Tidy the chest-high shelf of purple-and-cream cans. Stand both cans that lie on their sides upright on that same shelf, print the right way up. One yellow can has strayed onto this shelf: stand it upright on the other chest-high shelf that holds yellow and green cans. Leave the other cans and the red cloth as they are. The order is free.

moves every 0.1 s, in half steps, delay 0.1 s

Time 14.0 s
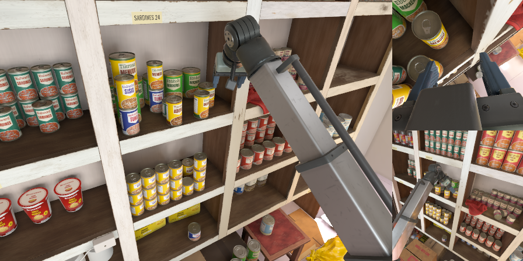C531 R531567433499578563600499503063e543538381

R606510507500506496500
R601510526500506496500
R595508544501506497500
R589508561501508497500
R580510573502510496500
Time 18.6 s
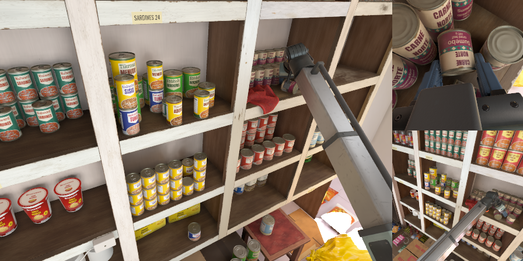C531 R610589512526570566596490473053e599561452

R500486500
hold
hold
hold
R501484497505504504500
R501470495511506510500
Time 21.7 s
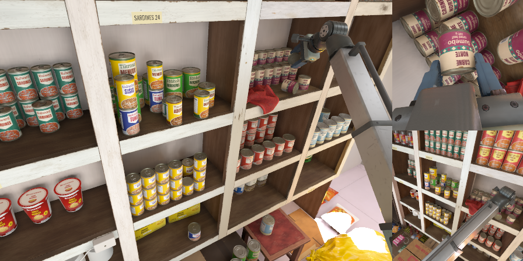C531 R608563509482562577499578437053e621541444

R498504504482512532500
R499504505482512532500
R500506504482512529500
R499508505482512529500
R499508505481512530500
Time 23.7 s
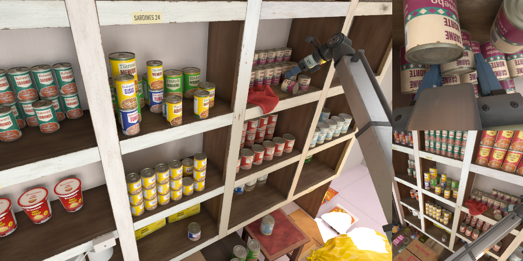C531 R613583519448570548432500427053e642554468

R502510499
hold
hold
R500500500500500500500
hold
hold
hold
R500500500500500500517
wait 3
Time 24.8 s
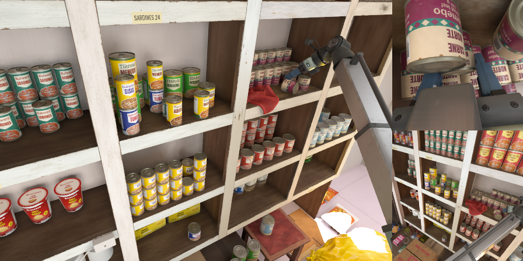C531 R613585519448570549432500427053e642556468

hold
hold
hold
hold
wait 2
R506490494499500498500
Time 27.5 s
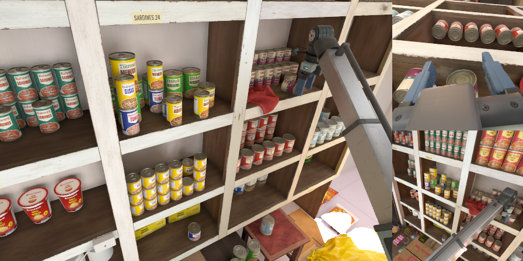C531 R617590486502599513429510431075e618546457

R476506523
R466508534
R465506539
R467506535
R472506528
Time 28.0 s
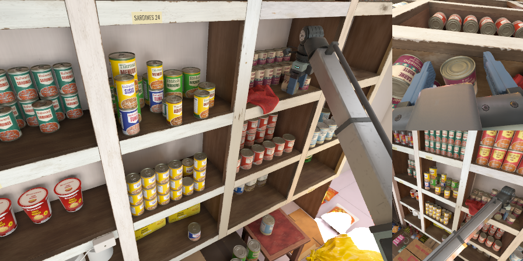C531 R611592493502599513429510430079e613547463

R482504520
R488502514
hold
R498502501
R500500500501500502461
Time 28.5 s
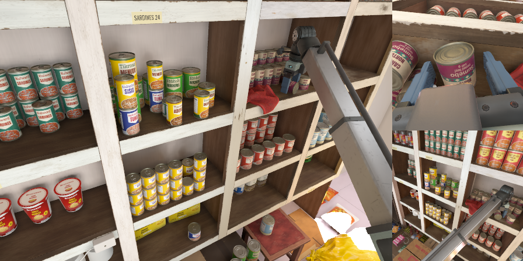C531 R607592497502599513429510430079e608547468

R500500500
R500500500500500500500
R500500500
hold
hold
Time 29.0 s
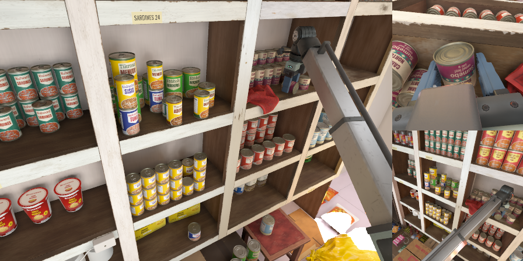C531 R607593497502599513429510430054e608547468

hold
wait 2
R500494500
R500486500
R500480500
R500480500
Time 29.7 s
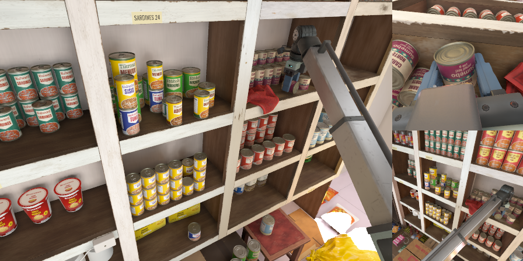C531 R607591497502599513429510430052e608546468

R500486500
hold
hold
hold
R497498499506500506500
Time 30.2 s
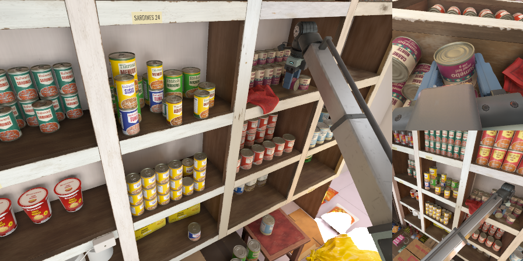C531 R607588497502599513429510430052e608544468

R493496500513500511500
R492494498522500517500
R490494499527500522500
R492494498528502523500
R491494501529502525500
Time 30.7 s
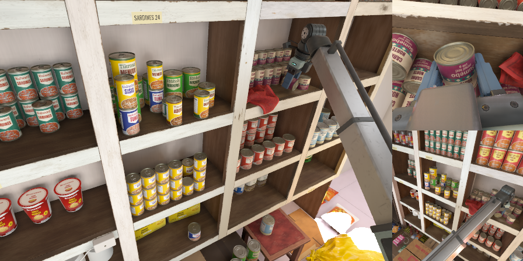C531 R605588497488595529428512432052e613545460

R494492501529500525500
R497492502528500523500
R497492502529502525500
R496492500527502526500
R499492498527502526500
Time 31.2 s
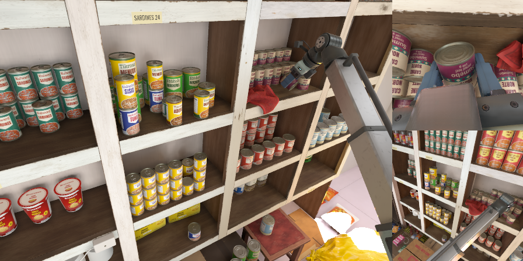C531 R603586497469580552424512436052e622551447

R500492500529502525500
R502492499529502525500
R502494499528502523500
R504496500528504523500
R504498500529504525500
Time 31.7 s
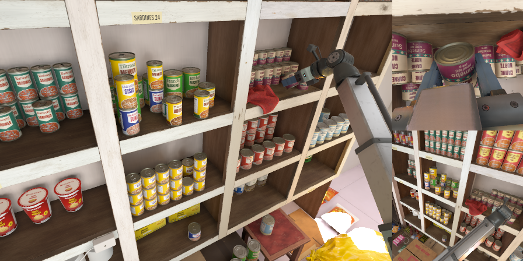C531 R603584497455555570420510440052e629563436

R505498501527504526500
R505500501526504524500
R505502501529504525500
R506504503529504525500
R506504503528504523500
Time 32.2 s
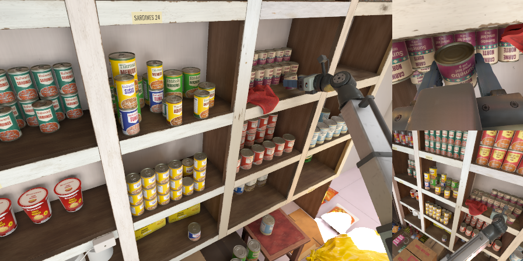C531 R605584498448524582416506445052e634579428

R505504504528506523500
R504502502527506522500
R504502502522504517500
R503502501514502512500
R501506502510502508500
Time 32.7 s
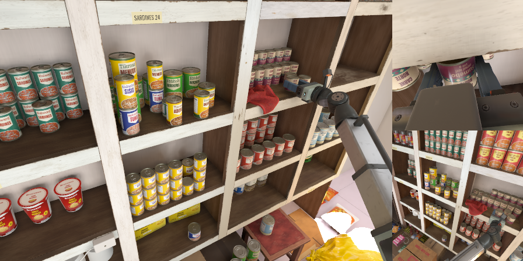C531 R606585498450495586414501450052e635595425

R500510500
R500516500
R500514500
R500510500
R500506500
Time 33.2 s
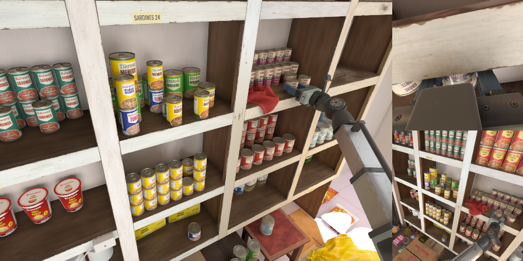C531 R606588499451491587413500450052e634601425

hold
hold
R500500500
hold
hold
hold
R500500500500500500519
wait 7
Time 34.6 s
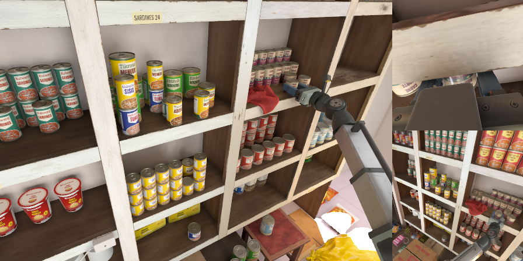C531 R606588499451491587413500450057e634601425

hold
hold
R504502495
R512504481
R520506463
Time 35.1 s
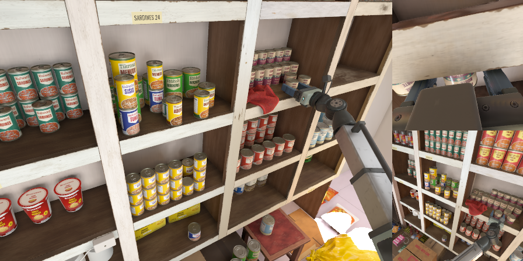C531 R607588498451491587413500450071e635601425

R529506443
R534502427
R528490414
R520480412
R512476421
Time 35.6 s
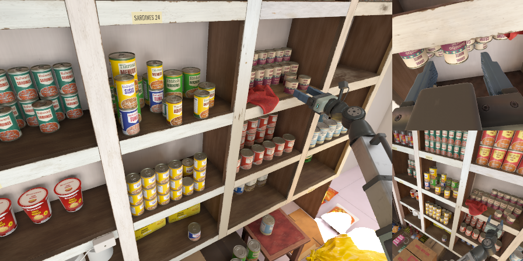C531 R614588480451491587413500451071e641602409

R508480442
R503490470
R500498493
hold
hold
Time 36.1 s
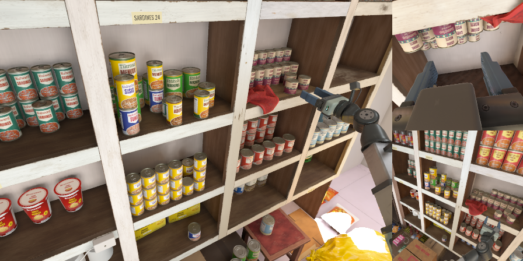C531 R615585470451492587413500450071e642599397

hold
hold
hold
hold
hold
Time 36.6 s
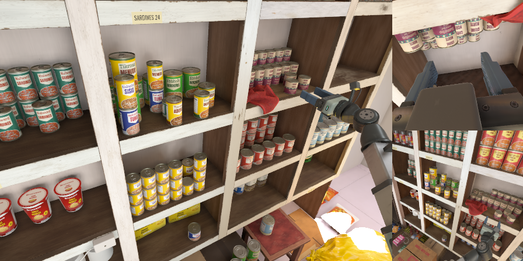C531 R615585470451491587413500450071e642599397

done
